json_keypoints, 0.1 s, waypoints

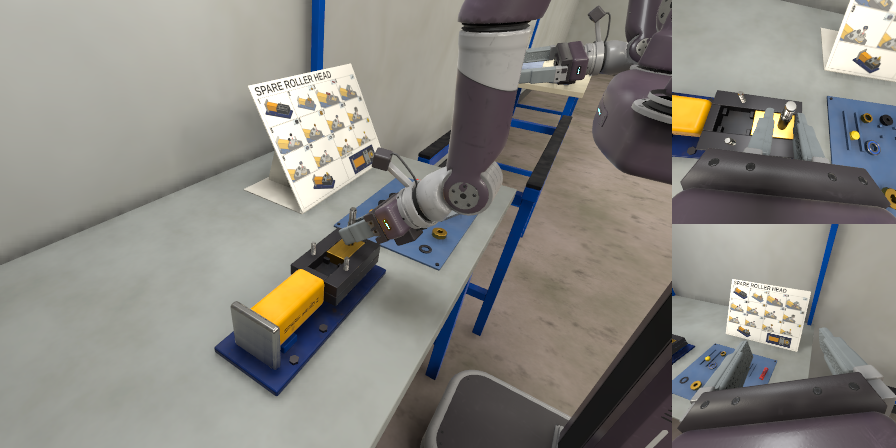R 325 -223 317, 94 26 -22, 31 -92 25, 94. L 427 302 95, 75 -2 -66, -3 -100 0, 29. Base. Camera 174 766 448, 45 -71 -54, -82 -56 6
{"right": {"points": [212.3, -253.8, 343.2, 307.7, -170.6, 302.8, 342.9, -275.1, 331.8]}, "left": {"points": [336.6, 304.7, 174.1, 426.2, 277.5, 95.1, 427.7, 326.6, 95.2]}, "base": [0.0, 0.0, 0.000]}

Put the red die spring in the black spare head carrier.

{"right": {"points": [212.3, -254.2, 343.1, 307.7, -171.0, 302.9, 342.9, -275.5, 331.9]}, "left": {"points": [335.6, 302.2, 231.2, 425.4, 275.0, 152.5, 427.0, 324.1, 152.7]}, "base": [0.0, 0.5, 0.000]}
